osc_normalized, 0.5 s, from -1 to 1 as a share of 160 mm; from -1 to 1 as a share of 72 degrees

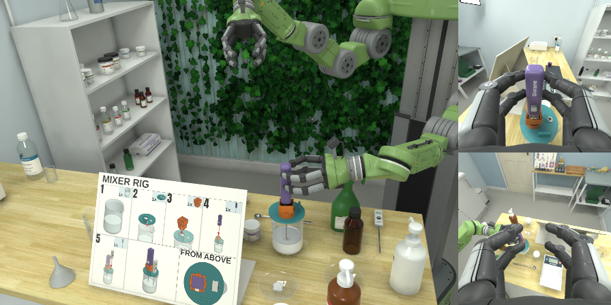R 764 -149 518, 57 58 -57, 71 -70 0, 35, tips 18 -26 147, 18 25 147, -18 26 147, -18 -26 147. L 793 19 247, 62 -77 -18, -78 -62 0, 24, tips 18 19 146, 18 -20 146, -18 -20 146, -18 20 146. Base. Camera 1424 572 769, -56 -69 -47, -75 66 -7

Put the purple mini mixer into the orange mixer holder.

[0.000, 0.000, 0.000, 0.000, 0.000, 0.000, 0.44, 0.000, 0.000, 0.000, 0.000, 0.000, 0.000, 0.000, 0.000, 0.000, 0.000, 0.000, 0.000, 0.002, 0.002, -0.121, 0.000, 0.000, 0.000, 0.86, 0.000, 0.000, 0.000, 0.000, 0.000, 0.000, 0.000, 0.000, 0.000, 0.000, 0.000, 0.000, 0.000, 0.000, 0.000]
